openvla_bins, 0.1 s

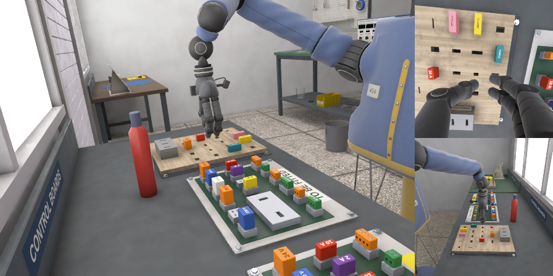R 9 -28 1068, 11 95 28, 31 23 -92, 20, tips 0 -22 177, 15 20 178, -15 20 178. Base. Camera 1330, -11 -95 -30

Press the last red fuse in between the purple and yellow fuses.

122 123 146 128 128 128 33 128 128 128 128 128 128 128 128 128 128 128 128
